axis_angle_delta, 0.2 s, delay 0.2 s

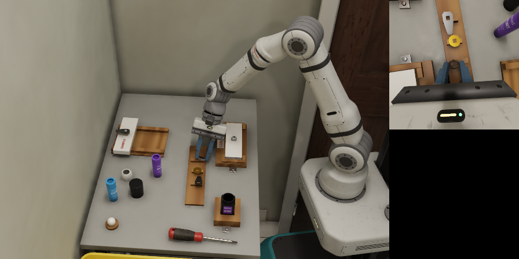R 497 -159 26, 30 43 -85, 94 -29 18, 24. Camera 695 1016 1262, -11 -72 -68, -99 14 0

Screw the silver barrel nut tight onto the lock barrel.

position: 0.0 0.0 0.9; rotation: -0.94 -0.27 -0.22 0.1; gripper: 0.0
